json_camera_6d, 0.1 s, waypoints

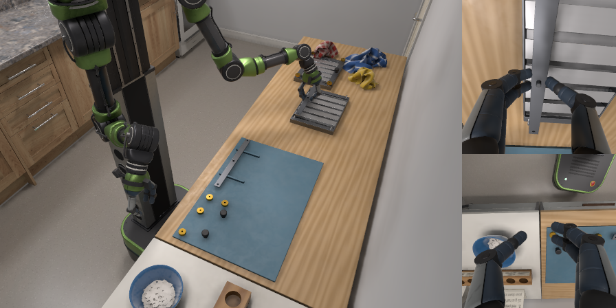R -274 161 1086, 0 72 69, 38 -64 67, 39, tips 0 -28 145, 12 27 147, -12 27 147. L 381 -280 1712, 0 72 69, 88 33 -34, 19, tips 0 18 145, 12 -18 146, -12 -18 146. Base. Camera 1904, 0 -72 -69
{"right": {"position": [-0.274, 0.161, 1.086], "rotation": [-0.927, -0.256, 0.274, 0.375, -0.642, 0.669], "gripper": 0.039, "thumb": [0.000, -0.028, 0.145], "index": [0.012, 0.027, 0.147], "middle": [-0.012, 0.027, 0.147]}, "left": {"position": [0.381, -0.280, 1.712], "rotation": [0.470, -0.611, 0.637, 0.883, 0.328, -0.336], "gripper": 0.019, "thumb": [0.000, 0.018, 0.145], "index": [0.012, -0.018, 0.146], "middle": [-0.012, -0.018, 0.146]}, "base": [0.000, 0.000, 0.000]}

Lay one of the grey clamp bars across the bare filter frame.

{"right": {"position": [-0.275, 0.162, 1.086], "rotation": [-0.927, -0.256, 0.274, 0.375, -0.642, 0.669], "gripper": 0.039, "thumb": [0.000, -0.029, 0.145], "index": [0.012, 0.027, 0.147], "middle": [-0.012, 0.027, 0.147]}, "left": {"position": [0.379, -0.280, 1.712], "rotation": [0.473, -0.612, 0.634, 0.881, 0.331, -0.337], "gripper": 0.004, "thumb": [0.000, 0.003, 0.139], "index": [0.012, -0.005, 0.142], "middle": [-0.012, -0.005, 0.142]}, "base": [0.000, -0.001, -0.001]}
